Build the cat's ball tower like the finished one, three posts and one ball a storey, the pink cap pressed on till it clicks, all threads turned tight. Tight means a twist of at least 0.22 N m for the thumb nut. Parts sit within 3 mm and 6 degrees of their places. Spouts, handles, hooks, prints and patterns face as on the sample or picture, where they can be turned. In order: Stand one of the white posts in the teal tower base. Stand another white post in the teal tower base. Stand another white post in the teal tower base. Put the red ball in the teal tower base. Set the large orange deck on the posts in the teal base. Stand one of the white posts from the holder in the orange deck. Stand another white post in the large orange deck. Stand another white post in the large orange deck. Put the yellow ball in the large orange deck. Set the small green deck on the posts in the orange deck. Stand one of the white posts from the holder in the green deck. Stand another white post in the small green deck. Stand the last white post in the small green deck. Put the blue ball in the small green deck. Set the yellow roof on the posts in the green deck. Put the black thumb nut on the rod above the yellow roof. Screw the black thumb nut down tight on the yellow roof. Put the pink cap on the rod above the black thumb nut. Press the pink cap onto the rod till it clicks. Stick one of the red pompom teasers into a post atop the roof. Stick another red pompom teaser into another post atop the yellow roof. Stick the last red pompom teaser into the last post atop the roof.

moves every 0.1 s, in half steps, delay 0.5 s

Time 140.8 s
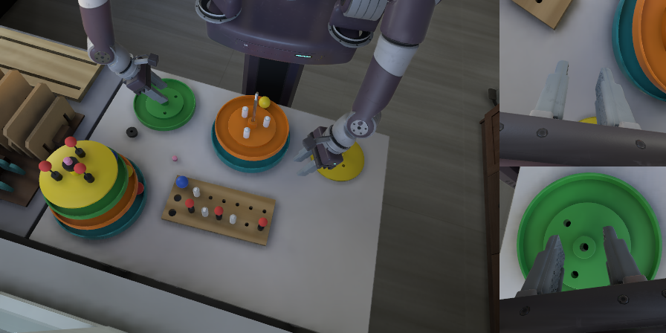C565 R442705405551586508515500401044e432591412 L544692339459591492481500598032e572577375

hold
R500498500500500500460
R500498500500500500460
R501498502500500500461
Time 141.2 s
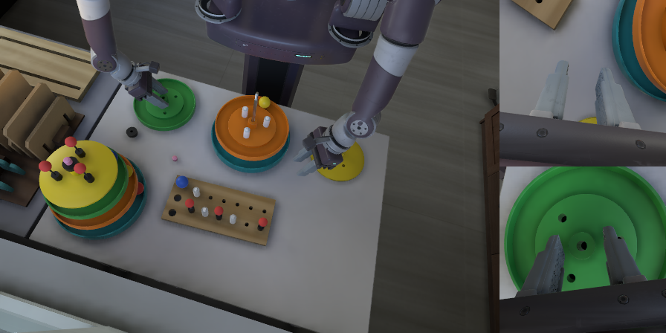C565 R441712405551585508515500401044e429596411 L544692339459591492481500598032e572577375

hold
R504496502
R503484501
R503468501
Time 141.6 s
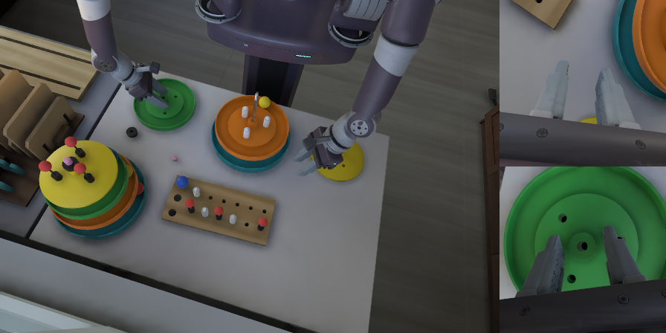C565 R441712405551586508515500401039e429597411 L544692339459591492481500598032e572577375

R506444498500502500500
R515424494500506500500
R532412483500512500500
R549408473500518500500
R556408469500520500500
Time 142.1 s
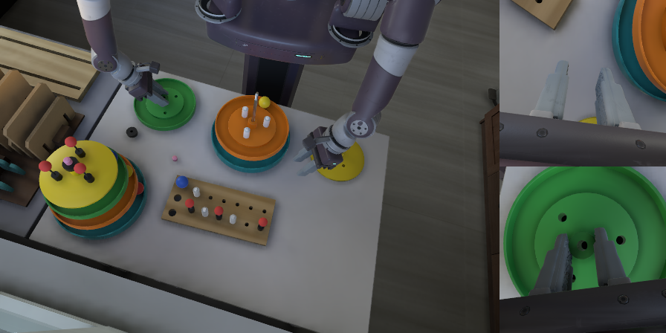C565 R442711405551586508515500401027e430596411 L544692339459591492481500598032e572577375

R558408467499520498500
R558408467501522497500
R557408466501522497500
R558410467499522498500
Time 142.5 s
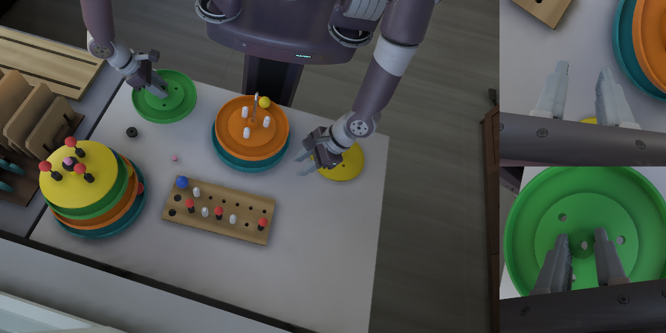C565 R444698403551586505510500401027e436583413 L544692339459591492481500598032e572577375

R560412468499522498500
R565416467499520498500
R572424467501520497500
R582434467501520497500
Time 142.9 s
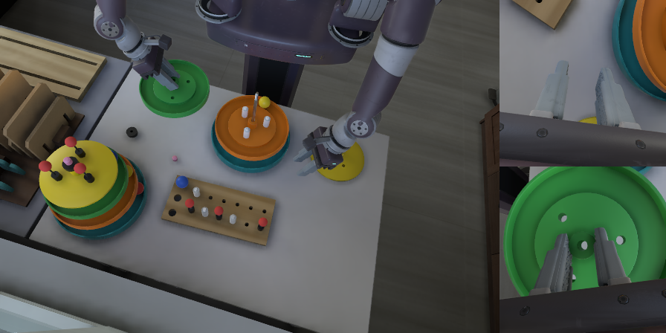C565 R456679396550586498496500400027e452568417 L544692339459591492481500598032e572577375

R590444469499518498500
R597456472499516498500
R601466474499514498500
R602478475498512497500
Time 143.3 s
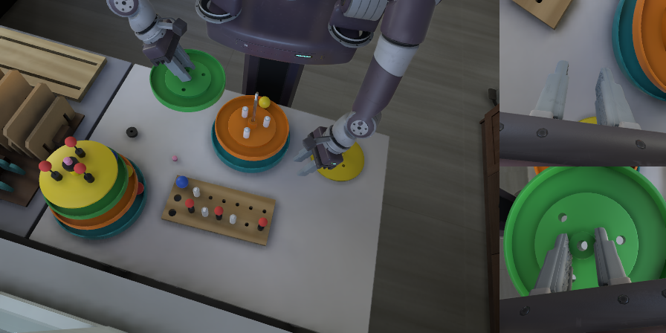C565 R468661389549587490480500402027e468556426 L544692339459591492481500598032e572577375

R601488477498510497500
R591500481499508498500
R575510485499508498500
R548518491
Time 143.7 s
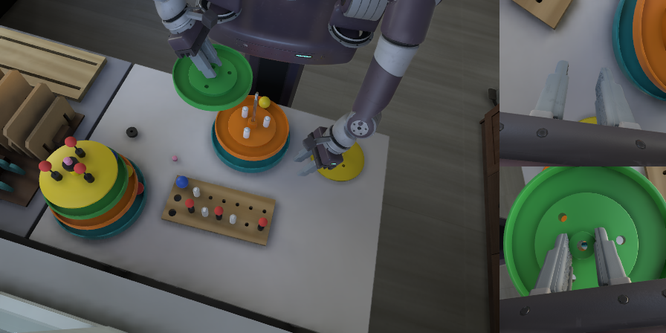C565 R487650382547587484468500405027e480551436 L544692339459591492481500598032e572577375

R520522498
R506514501
R501506502
hold
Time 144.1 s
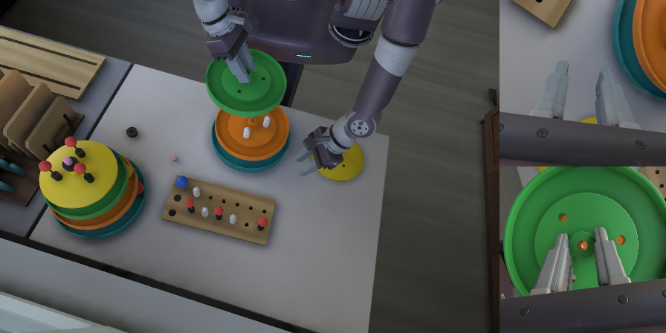C565 R507648377546586480461500408027e484551439 L544692339459591492481500598032e572577375

hold
hold
R498500504
R495504506499500498500
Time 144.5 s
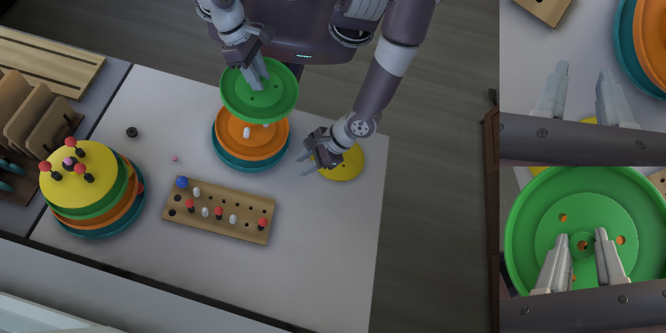C565 R514652375547586479459500409027e485552435 L544692339459591492481500598032e572577375

R495506506
R498506504e500500490
R499506503e501496484
R501508502
R501508502
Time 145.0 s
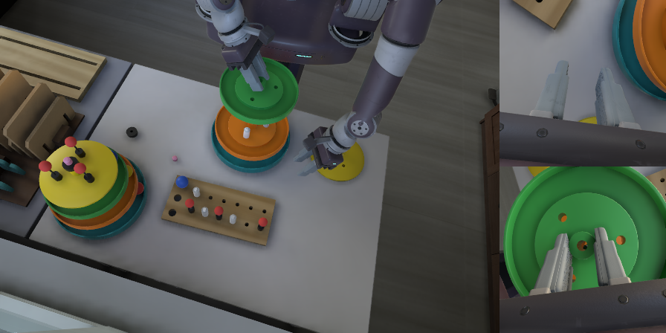C565 R513652375547586479459500409027e485552435 L544692339459591492481500598032e572577375

R499508503
R499504503
hold
hold
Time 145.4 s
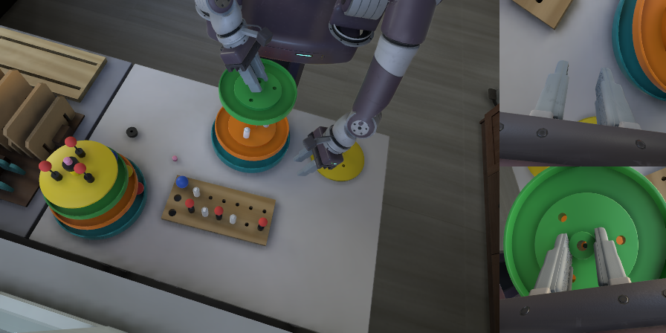C565 R513654376547585478459500409027e485552433 L544692339459591492481500598032e572577375

R499498503
hold
hold
R498498504
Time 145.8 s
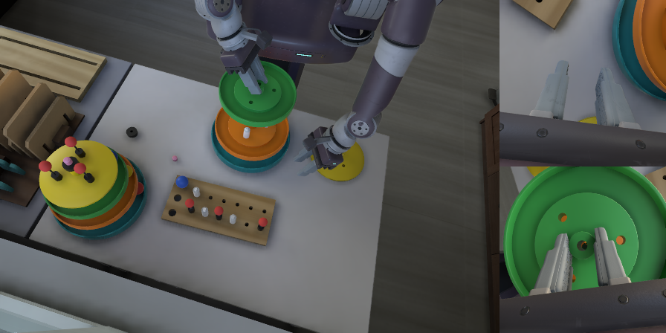C565 R513656376547585478459500409027e485552432 L544692339459591492481500598032e572577375

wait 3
R499508503
R499520503
R502538503e503514462
R502552503e503518444
R501562502e502526436
R502566503e503536437
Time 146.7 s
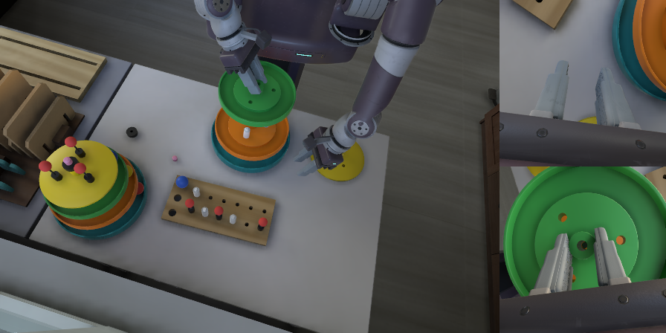C565 R513656376547585478459500409027e485552432 L544692339459591492481500598032e572577375

R502566503
R505560504
R505544504
R505528504
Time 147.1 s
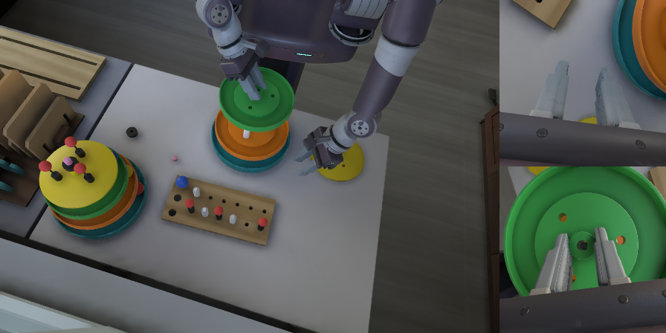C565 R513664376547585478459500409027e485555424 L544692339459591492481500598032e572577374

R505514504
hold
hold
R505502504
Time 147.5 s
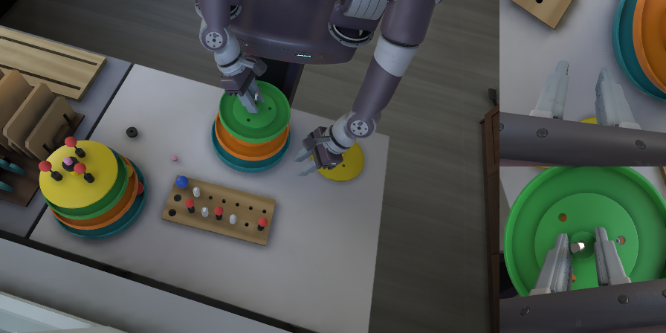C565 R513678376547585479459500409027e485563413 L544692339459591492481500598032e572577375

R505504504
R507506503501500497500
R507506503
R507506503
R507506503500500500500
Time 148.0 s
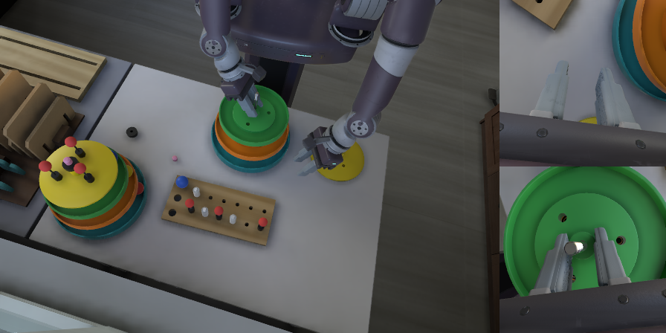C565 R513681376547585478459499409027e485566412 L544692339459591492481500598032e572577375

R505508504
R505510504
R505510504
hold
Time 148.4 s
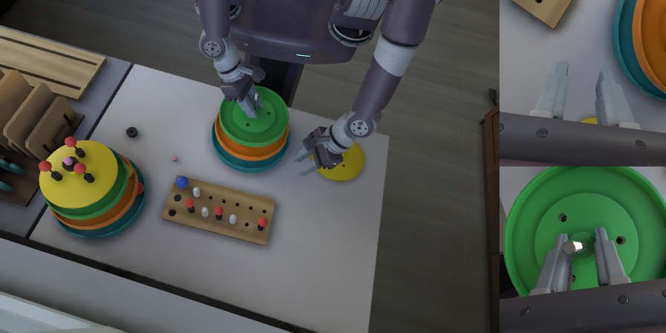C565 R513682376548585478458500409027e485567411 L544692339459591492481500598032e572577375

hold
R501498502500500500500
hold
hold
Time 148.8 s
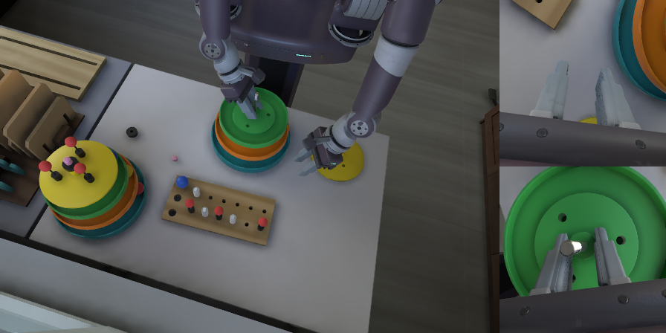C565 R513684376547585478458499409027e485569410 L544692339459591492481500598032e572577375

hold
R501498502500500500513
hold
hold
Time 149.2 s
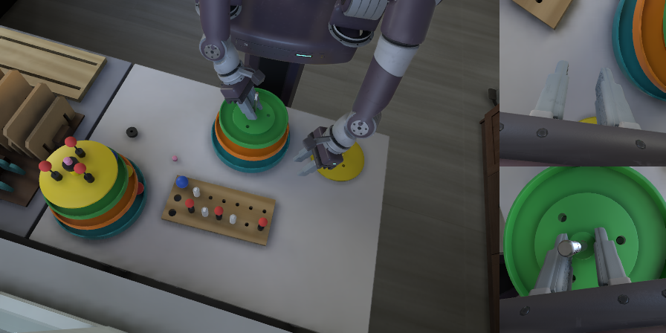C565 R513685376547585477458499409027e485569410 L544692339459591492481500598032e572577375

hold
hold
R492494506
R479488512
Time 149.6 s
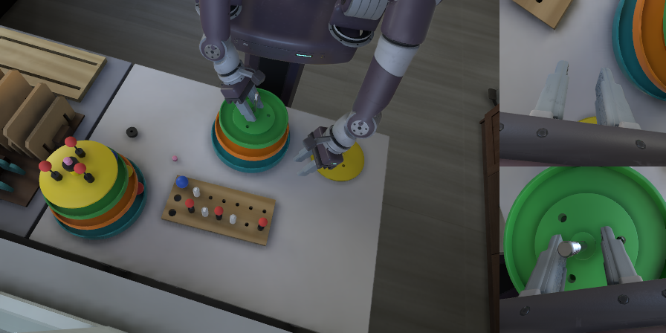C565 R513685376547585478458500409040e485569410 L544692339459591492481500598032e572577375

R460472520
R445458526
R438456516
R441466499503498501492
R447484466504498502500
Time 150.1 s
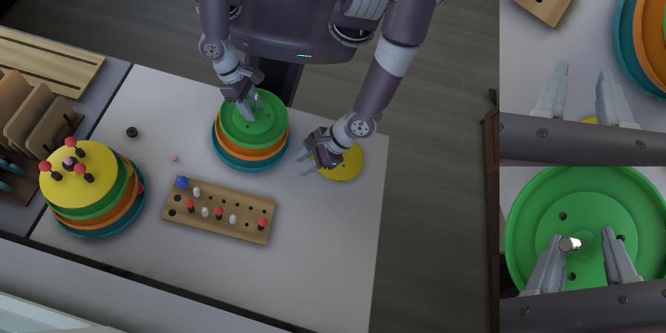C565 R512684377547585478458500409040e485569410 L544692339459591492481500598032e572577375

R453504433503498505500
R459516412502498506500
R460522406502498506500
R461526405502498506500
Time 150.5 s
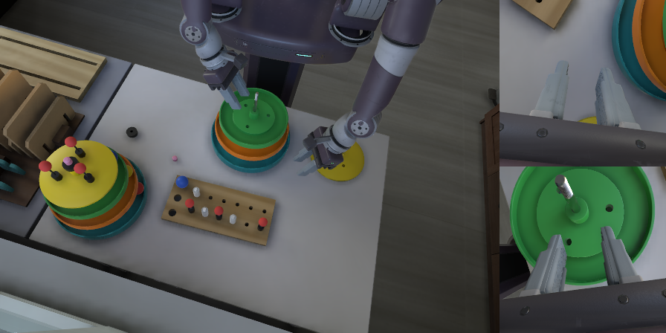C565 R501676380548585477458499409036e479562416 L544692339459591492481500598032e572577375

R461532408502498506500
R461536408500498507500
R463540409499498506500
R463544409499498506500
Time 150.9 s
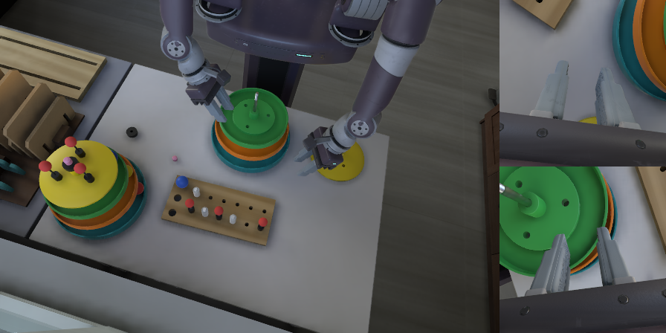C565 R491677366546587480460500409032e473563407 L544692339459591492481500598032e572577375

R463548411499498506500
R468552422499498506500
R473558436501498504500
R484550460499500503500
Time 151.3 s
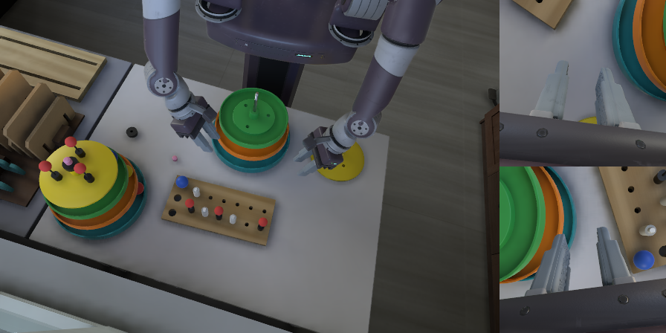C565 R483684347543589483462501408032e469572393 L544692339459591492481500598032e572577375

R494538480
R499520496
hold
hold
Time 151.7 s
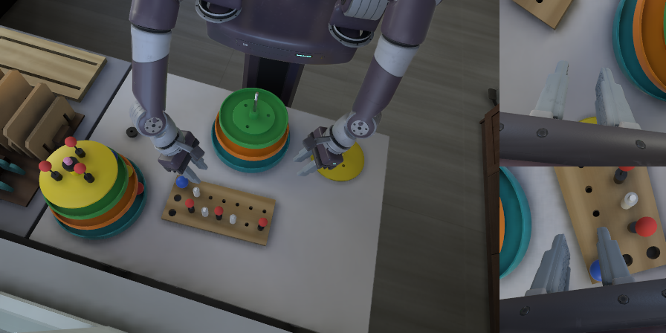C565 R475695330540590485464501407032e465586381 L544692339459591492481500598032e572577375

hold
hold
hold
hold
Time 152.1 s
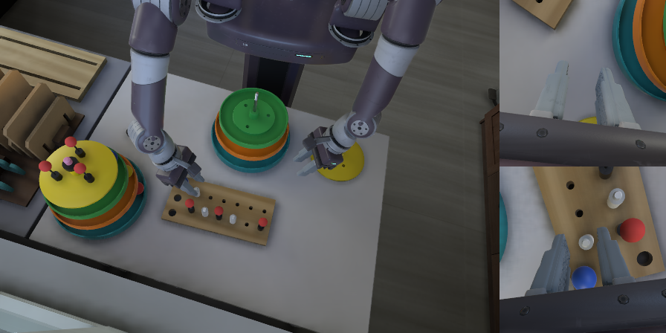C565 R474702326540591485464501407032e464595376 L544692339459591492481500598032e572577375

R503498501
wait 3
R500506500
R500516500
R500530500
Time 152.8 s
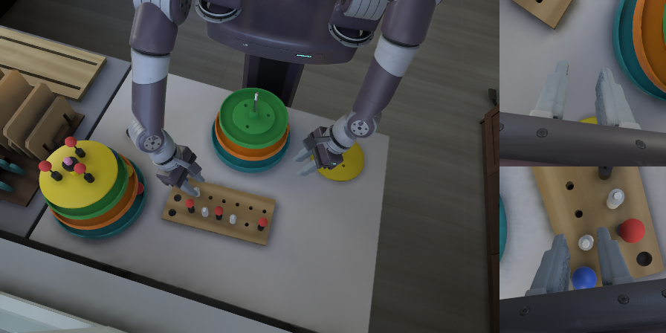C565 R474702325540591485463500407032e464595376 L544692339459591492481500598032e572577375

R501538502
R501534502
R501522502
R499510503
R499504503
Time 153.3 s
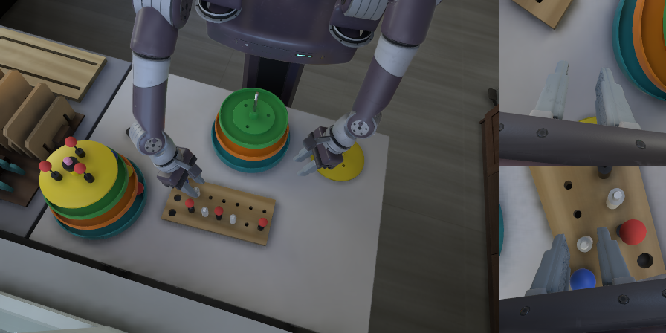C565 R474704325540591485463500407032e464597375 L544692339459591492481500598032e572577375

hold
hold
R501498502500500500477
hold
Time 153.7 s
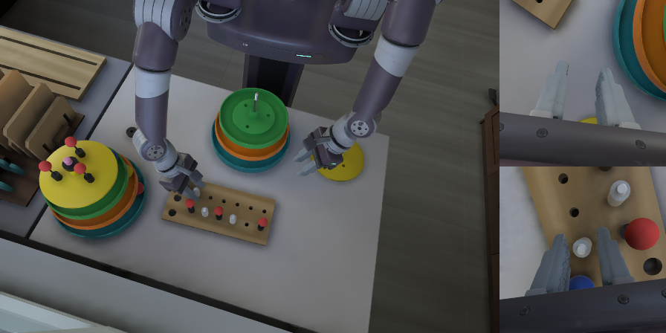C565 R474711325540591485464500407032e463602373 L544692339459591492481500598032e572577375

hold
hold
R500496500
R500484500
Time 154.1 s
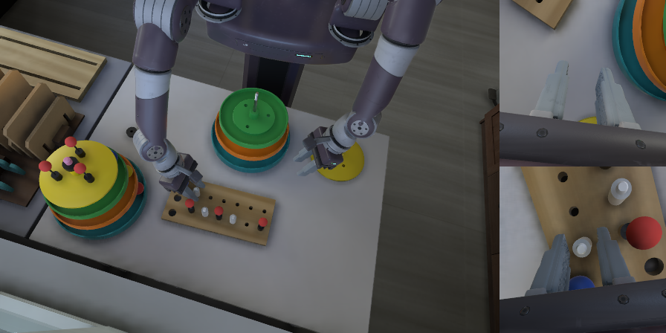C565 R474711325540591485463500407029e463603373 L544692339459591492481500598032e572577375

R501468502
R503442505
R509422513
R524416535
R541422556
R555432572
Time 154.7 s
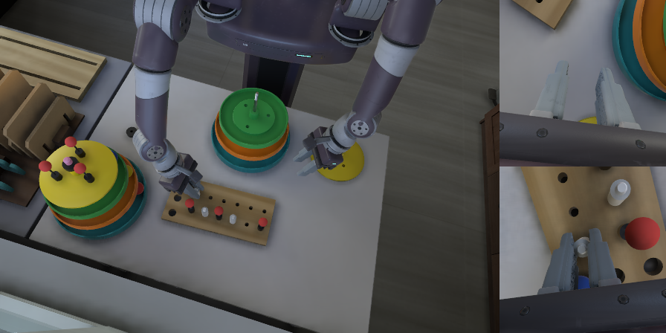C565 R474710325540591485463500407016e463602374 L544692339459591492481500598032e572577375

R559440578
R559444581
R559444581
R561444582
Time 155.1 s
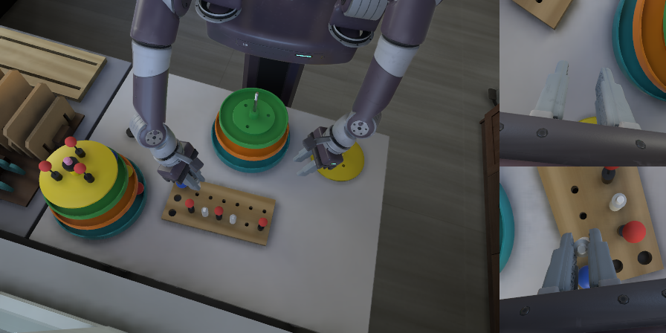C565 R476696328539591484463500407016e466589378 L544692339459591492481500598032e572577375

R561446582
R558458577
R555474569
R548506552
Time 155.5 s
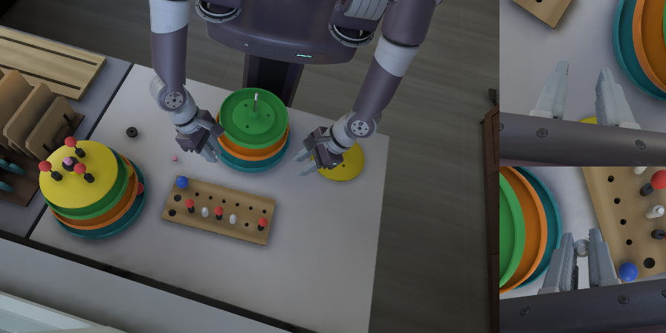C565 R487684343539591484463499407016e473573390 L544692339459591492481500598032e572577375

R540532533
R530540518500500500500
R520532511
R510516508
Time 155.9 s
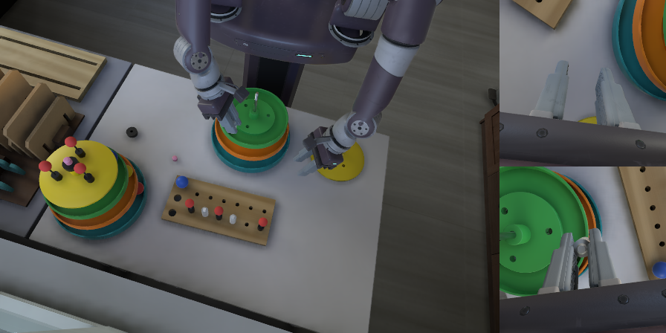C565 R500673359539591484463499407016e481562404 L544692339459591492481500598032e572577375

hold
hold
hold
hold
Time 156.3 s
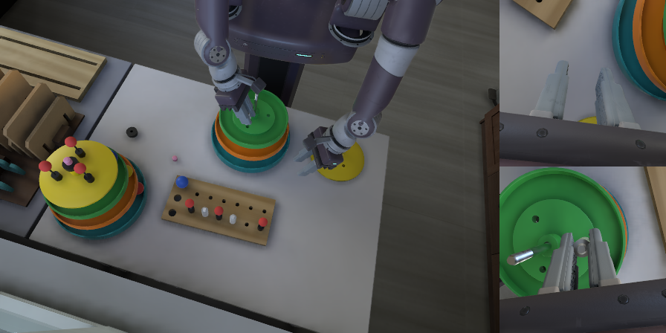C565 R508678366539591485463500407016e485563406 L544692339459591492481500598032e572577375

R497502499
R493506500
R494508502
R497508502
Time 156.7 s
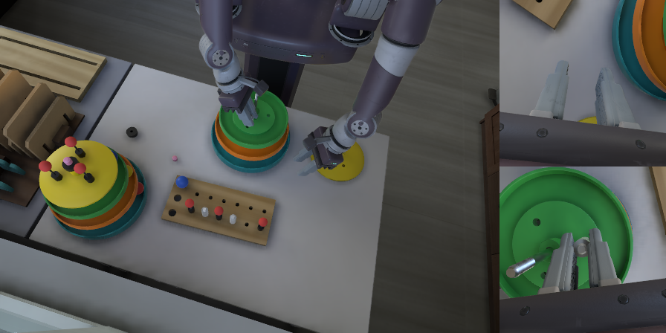C565 R509680367539591484463500407016e486565405 L544692339459591492481500598032e572577375

R498508501
R500508500
R501508502
R499508503
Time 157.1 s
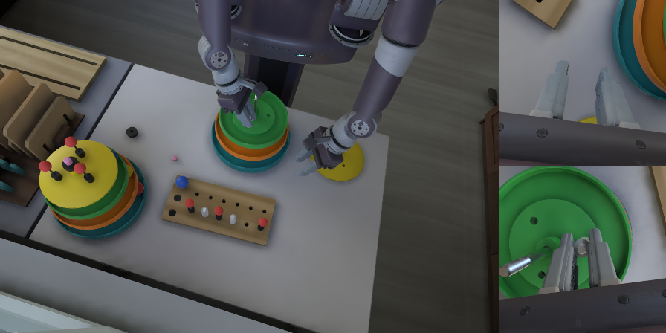C565 R509681366539591484463500407016e485565404 L544692339459591492481500598032e572577375

R499506503
hold
hold
R500498500500500500500
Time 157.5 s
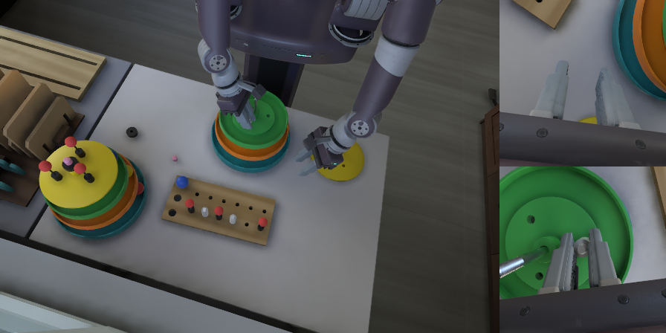C565 R509683366539591484463500407016e485567403 L544692339459591492481500598032e572577375

hold
hold
hold
hold
R499500503500500500510
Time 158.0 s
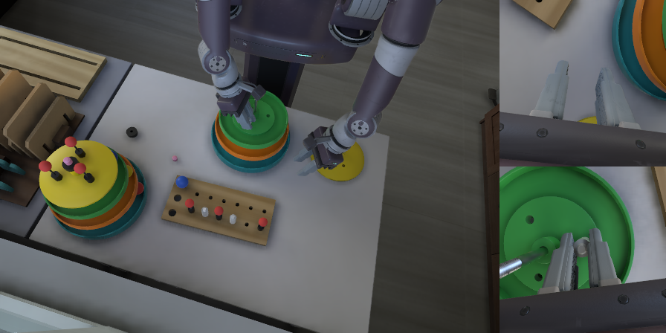C565 R509683366540590484463500407016e485568403 L544692339459591492481500598032e572577375

R499500503500500500507
hold
hold
R499492503
R496480505
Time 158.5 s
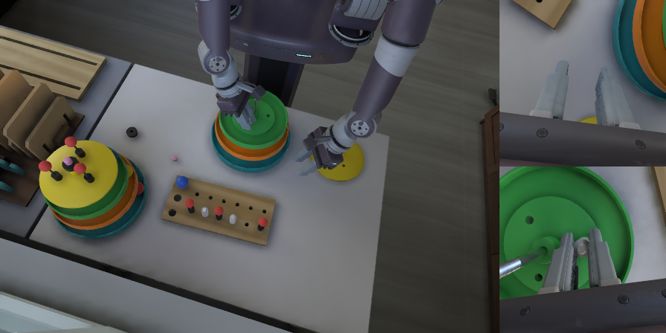C565 R509683366540591484463500407016e485568403 L544692339459591492481500598032e572577375

R487462502
R471444496
R460448481501500502508
R457474459502500503500
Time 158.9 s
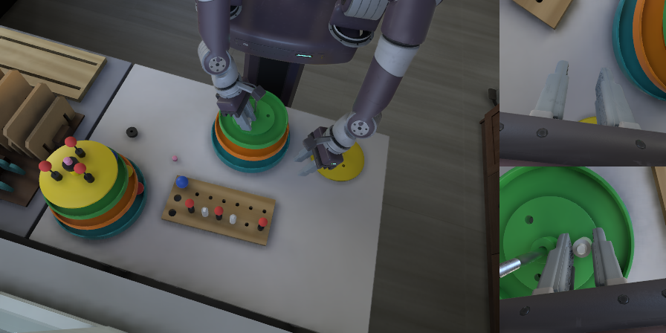C565 R508684366540591484463500407023e485568403 L544692339459591492481500598032e572577375

R460506435503500505500
R462530417503500508500
R463540409501500509500
R464544406501500509500
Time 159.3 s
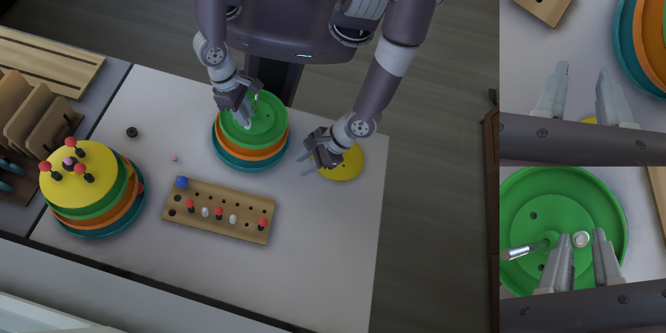C565 R505676366540590484463500407023e483562407 L544692339459591492481500598032e572577375

R464544406501500509500
R466544405501500509500
R464544403501500509500
R464544403501500509500
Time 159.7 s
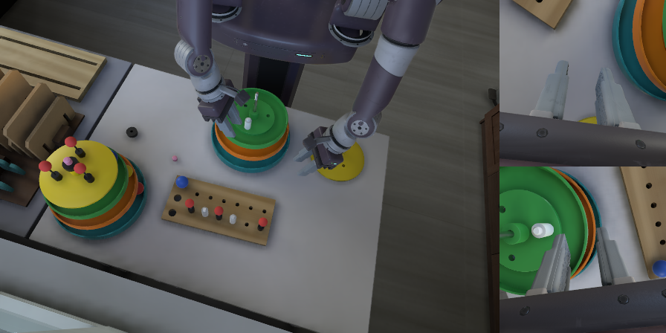C565 R497676354537592486463501407031e480564399 L544692339459591492481500598032e572577375

R466546409501500509500
R473552422500500507500
R480552443499502506500
R488544469498502504500
